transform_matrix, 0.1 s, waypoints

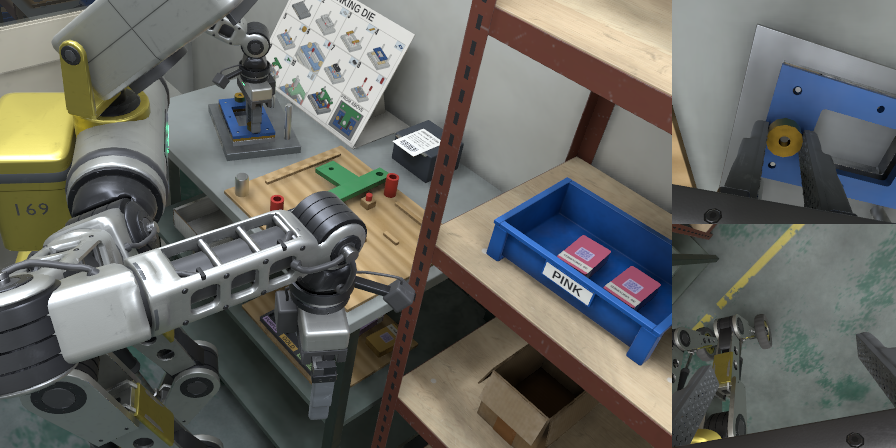R 276 -375 317, 0 0 -100, 0 -100 0, 110. L 284 523 67, 0 0 -100, -22 97 0, 26. Base. Camera 154 -895 985, 19 74 -65, 98 -16 10
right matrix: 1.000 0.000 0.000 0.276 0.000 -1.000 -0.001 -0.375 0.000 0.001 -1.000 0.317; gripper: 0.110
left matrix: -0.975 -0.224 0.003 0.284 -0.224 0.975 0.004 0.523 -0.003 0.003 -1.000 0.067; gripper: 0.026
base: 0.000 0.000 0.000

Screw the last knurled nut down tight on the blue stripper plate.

right matrix: 1.000 0.000 0.000 0.276 0.000 -1.000 0.000 -0.374 0.000 0.000 -1.000 0.317
left matrix: -0.976 -0.216 0.003 0.284 -0.216 0.976 0.004 0.522 -0.004 0.004 -1.000 0.068; gripper: 0.000
